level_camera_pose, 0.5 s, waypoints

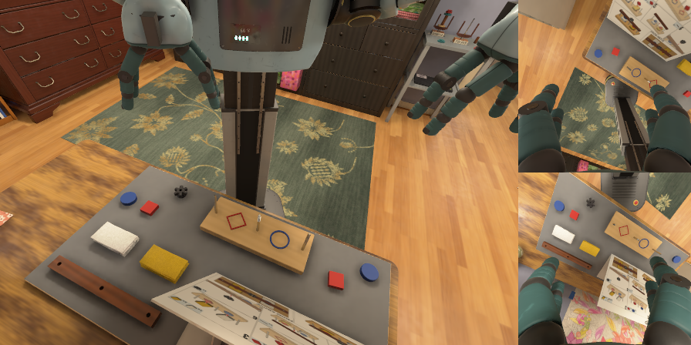R -122 205 356, 1 100 0, 99 -1 13, 112, tips 19 -66 131, 19 66 131, -19 66 131, -19 -66 131. L 302 164 283, 1 100 0, -99 1 -13, 112, tips 19 66 131, 19 -66 131, -19 -66 131, -19 66 131. Base. Camera 651, 6 72 69, 100 -8 0
R470551339501600500599499513112t500500500i500500500m500500500r500500500 L575541321501600500401501487112t500500500i500500500m500500500r500500500 B500500500

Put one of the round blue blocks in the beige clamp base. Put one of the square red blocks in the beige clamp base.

R471551339500600500599500513112 L577541321500600500401500487112 B515502470
